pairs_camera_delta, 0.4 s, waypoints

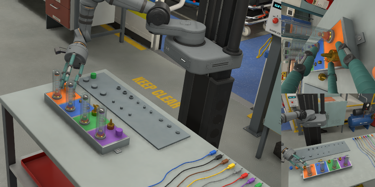R -317 -42 1874, -15 79 -60, -87 18 45, 48. Base. Camera 990, 9 -86 -50

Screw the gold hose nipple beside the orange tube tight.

position x=+1 y=+6 z=-4 rotation rx=+27.9 ry=+4.0 rz=-1.9 | base forward=+0 left=+0 turn_left=+0.0
